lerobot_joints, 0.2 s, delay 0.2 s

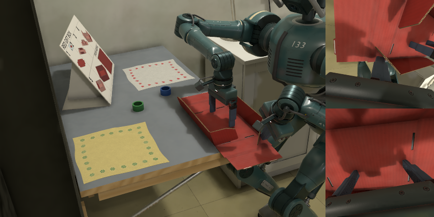R joints 103 18 -99 107 -80 82 -92, 378 -12 795, 1 0 -100, 0 -100 0, 110. L joints 44 59 -31 123 102 -94 48, 353 189 814, -7 -50 -86, -12 -85 51, 0. Torso joints 202. Base. Camera 1049 950 1488, -36 -79 -49, -89 45 -7
{"right_j1.pos": 103.0, "right_j2.pos": 18.3, "right_j3.pos": -98.9, "right_j4.pos": 107.4, "right_j5.pos": -80.1, "right_j6.pos": 81.9, "right_j7.pos": -92.2, "right_grip.pos": 100, "left_j1.pos": 43.5, "left_j2.pos": 58.8, "left_j3.pos": -30.8, "left_j4.pos": 123.3, "left_j5.pos": 101.6, "left_j6.pos": -93.9, "left_j7.pos": 48.2, "left_grip.pos": 0, "t1.pos": 201.7, "forward.pos": 0.0, "left.pos": 0.0, "turn_left.pos": 0.0}

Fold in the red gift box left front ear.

{"right_j1.pos": 102.3, "right_j2.pos": 17.9, "right_j3.pos": -99.7, "right_j4.pos": 107.4, "right_j5.pos": -80.5, "right_j6.pos": 81.7, "right_j7.pos": -92.2, "right_grip.pos": 100, "left_j1.pos": 48.4, "left_j2.pos": 52.5, "left_j3.pos": -34.3, "left_j4.pos": 119.1, "left_j5.pos": 98.6, "left_j6.pos": -96.0, "left_j7.pos": 50.3, "left_grip.pos": 1, "t1.pos": 201.1, "forward.pos": 0.0, "left.pos": 0.0, "turn_left.pos": 0.0}
